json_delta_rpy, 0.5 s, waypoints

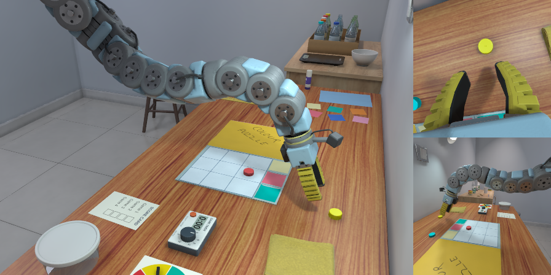R 831 -24 51, 40 0 -92, 0 -100 0, 45. Camera 856 -768 549, -34 82 -45, 92 38 -1

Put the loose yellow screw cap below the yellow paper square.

{"arm": {"position": {"x": 52.7, "y": -14.4, "z": -28.0}, "rotation": {"roll": -0.3, "pitch": -4.5, "yaw": 0.0}, "grip": 0.48}}
